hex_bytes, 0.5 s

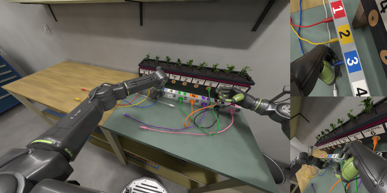R 357 322 367, -96 21 18, 18 1 98, 9, tips 17 30 106, 18 65 108, 6 43 74, -9 40 66, -21 39 59. L 110 475 523, 59 77 24, 81 -55 -19, 0, tips 14 -38 105, 18 -60 108, 6 -45 63, -10 -43 56, -22 -42 51. Base. Camera 505, 0 67 74, 100 0 0

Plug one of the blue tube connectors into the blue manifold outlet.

7F28187FE800800800E878008008008008008008008008008008008008008008007B87E87EE800800800FFF7B28E78AC7C571C8BC8008008008008008008008008008048007FE
